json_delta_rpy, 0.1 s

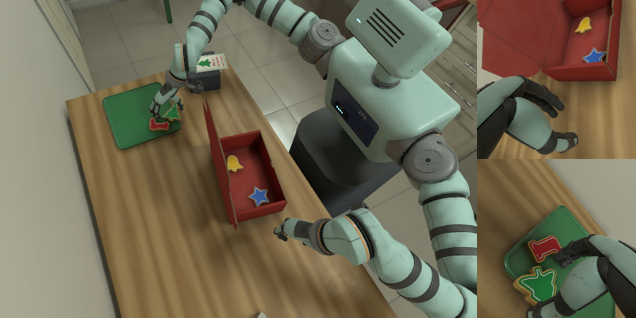R 596 -313 32, -7 0 -100, 100 0 -7, 67, tips 13 0 105, 18 79 105, 3 79 105. L 471 227 129, -10 13 -99, -62 76 17, 32, tips 13 -16 104, 18 -62 106, 4 -61 106. Base. Camera 680 285 759, -25 -41 -87, -89 44 5

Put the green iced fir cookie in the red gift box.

{"right": {"position": {"x": -0.1, "y": -0.4, "z": -3.9}}, "left": {"grip": 0.41}}
